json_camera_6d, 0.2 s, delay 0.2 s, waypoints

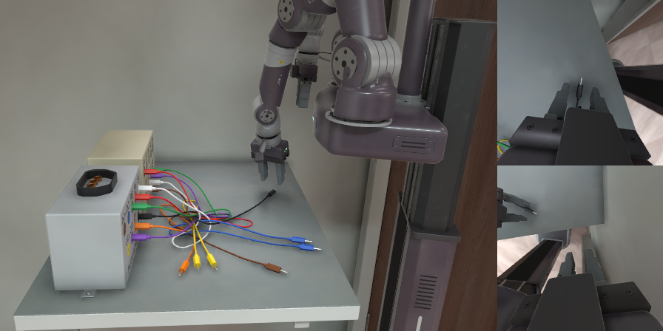R 167 -196 1403, -8 94 33, -12 -34 93, 25. L 69 34 1286, 11 80 59, 88 20 -43, 42. Base. Camera 524, 4 -94 -34
{"right": {"position": [0.167, -0.196, 1.403], "rotation": [-0.989, -0.031, -0.143, -0.124, -0.340, 0.932], "gripper": 0.025}, "left": {"position": [0.069, 0.034, 1.286], "rotation": [0.460, -0.566, 0.684, 0.881, 0.197, -0.430], "gripper": 0.042}, "base": [0.000, 0.000, 0.000]}

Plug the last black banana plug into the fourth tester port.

{"right": {"position": [0.166, -0.196, 1.403], "rotation": [-0.989, -0.031, -0.143, -0.125, -0.338, 0.933], "gripper": 0.025}, "left": {"position": [0.068, 0.037, 1.287], "rotation": [0.457, -0.569, 0.683, 0.882, 0.196, -0.428], "gripper": 0.042}, "base": [0.000, 0.000, 0.000]}
